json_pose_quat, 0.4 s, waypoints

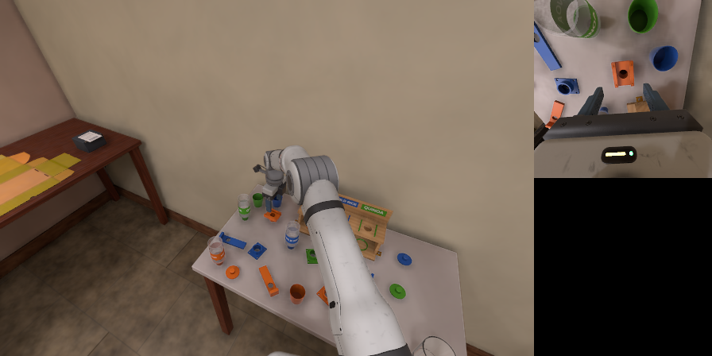R 710 271 112, -1 -1 -100, 93 -37 0, 72. Base. Camera 7 167 856, 75 14 -65, 19 -98 0
{"arm": {"position": [0.710, 0.271, 0.112], "rotation": [0.001, 0.826, 0.563, -0.006], "gripper": 0.072}, "base": [0.000, 0.000, 0.000]}

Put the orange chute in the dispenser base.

{"arm": {"position": [0.714, 0.276, 0.046], "rotation": [0.001, 0.822, 0.569, -0.003]}}
